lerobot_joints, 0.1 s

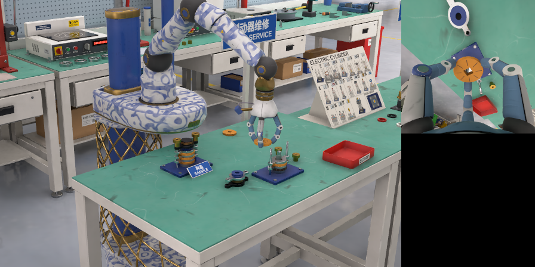R joints 13 43 23 88 -20 53 -103, 585 26 142, 1 0 -100, -50 86 0, 53, tips 0 -33 146, 30 17 146, -30 17 146. Torso joints 579. Base. Camera 1773 -1375 848, -68 64 -35, 68 73 1
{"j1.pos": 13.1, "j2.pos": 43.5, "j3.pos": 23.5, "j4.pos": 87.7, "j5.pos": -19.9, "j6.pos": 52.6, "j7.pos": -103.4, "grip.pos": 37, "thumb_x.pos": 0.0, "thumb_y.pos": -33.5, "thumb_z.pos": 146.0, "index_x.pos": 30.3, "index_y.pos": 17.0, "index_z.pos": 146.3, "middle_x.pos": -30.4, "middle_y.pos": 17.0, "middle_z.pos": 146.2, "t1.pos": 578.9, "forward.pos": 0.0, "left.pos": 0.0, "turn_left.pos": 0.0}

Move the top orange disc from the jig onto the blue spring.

{"j1.pos": 18.0, "j2.pos": 42.7, "j3.pos": 22.0, "j4.pos": 91.5, "j5.pos": -19.3, "j6.pos": 49.4, "j7.pos": -108.9, "grip.pos": 27, "thumb_x.pos": 0.0, "thumb_y.pos": -22.9, "thumb_z.pos": 142.9, "index_x.pos": 12.3, "index_y.pos": 9.0, "index_z.pos": 140.3, "middle_x.pos": -12.9, "middle_y.pos": 8.5, "middle_z.pos": 140.2, "t1.pos": 579.6, "forward.pos": 0.0, "left.pos": 0.1, "turn_left.pos": 0.0}
